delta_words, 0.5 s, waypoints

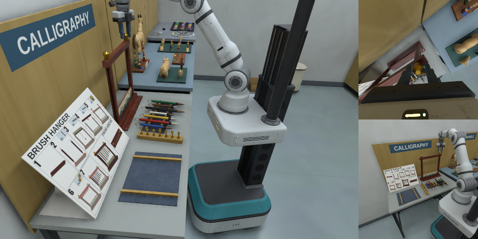R -279 305 1242, 0 100 0, 56 0 83, 37. Base. Camera 687, 1 56 83, 100 -2 0

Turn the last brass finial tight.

R right 1 up 1 ccw 65 B500500500
